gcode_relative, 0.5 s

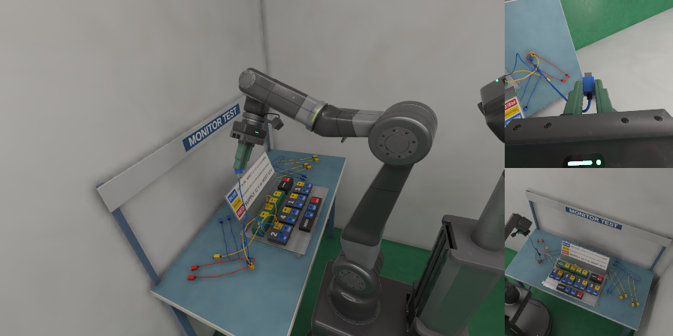R 412 1 562, 18 52 -83, 13 83 55, 17. Base. Camera 67 501 920, 44 -73 -52, -89 -45 -13

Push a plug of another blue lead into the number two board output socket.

G91 G1 X0.1 Y-0.3 Z10.3 A-0.5 B-1.3 C0.0 S0.0
